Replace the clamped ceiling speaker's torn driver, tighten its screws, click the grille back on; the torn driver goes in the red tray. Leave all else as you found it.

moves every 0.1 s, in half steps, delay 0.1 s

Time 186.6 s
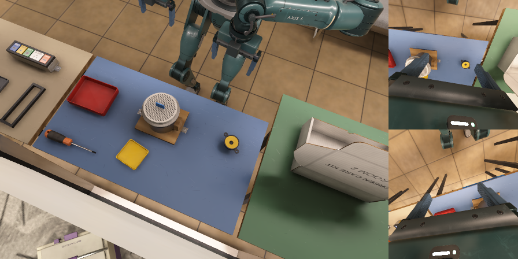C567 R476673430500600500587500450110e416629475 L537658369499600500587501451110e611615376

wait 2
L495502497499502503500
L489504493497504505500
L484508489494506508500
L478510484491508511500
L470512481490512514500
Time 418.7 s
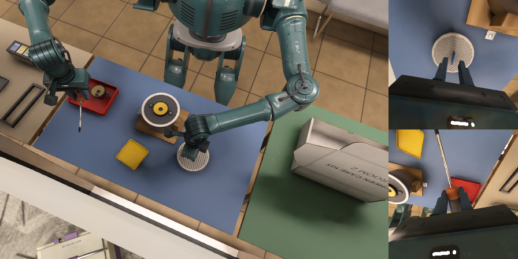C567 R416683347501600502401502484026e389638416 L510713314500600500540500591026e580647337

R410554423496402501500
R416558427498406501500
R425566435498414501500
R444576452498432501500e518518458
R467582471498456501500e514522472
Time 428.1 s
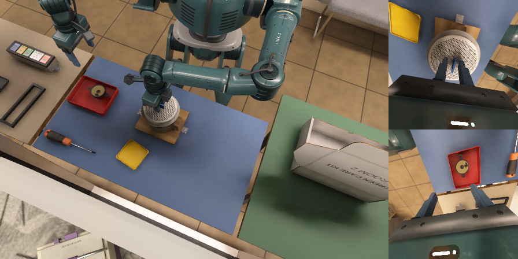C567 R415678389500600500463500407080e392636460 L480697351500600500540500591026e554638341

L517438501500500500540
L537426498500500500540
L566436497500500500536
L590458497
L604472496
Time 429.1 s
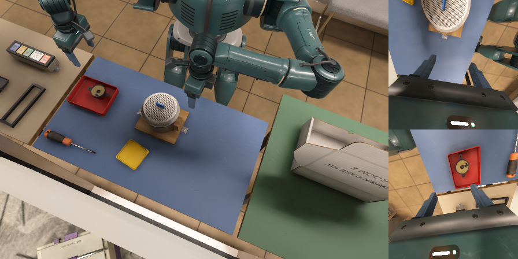C567 R415678389500600500463500407080e392636460 L514675350499600499541501591080e588628338

L577484497e579492522
L552488499
L525494500
hold
L502500499
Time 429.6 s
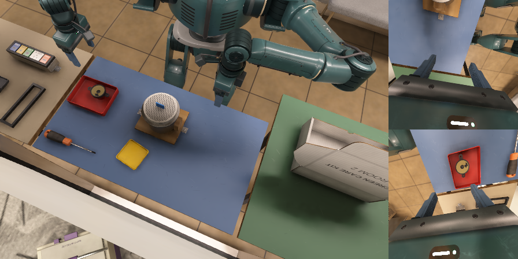C567 R415678389500600500463500407080e392636460 L532671350500600499541501591080e606627342

hold
hold
hold
hold
hold
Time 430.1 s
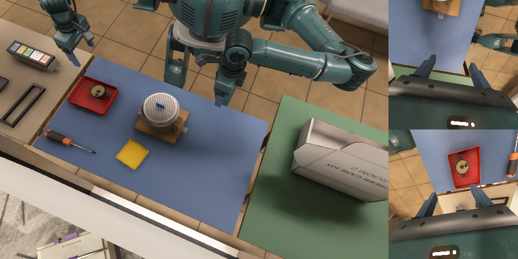C567 R415678389500600500463500407080e392636460 L532671350500600500541500591080e606627343

hold
hold
hold
hold
hold
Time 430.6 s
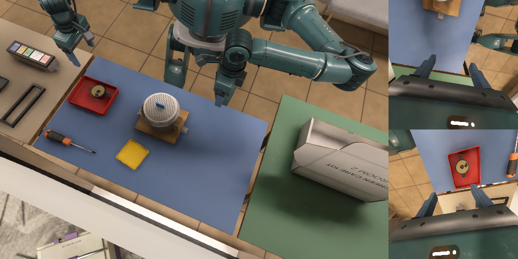C567 R415678389500600500463500407080e392636460 L532671350500600500541500591080e606627342

done
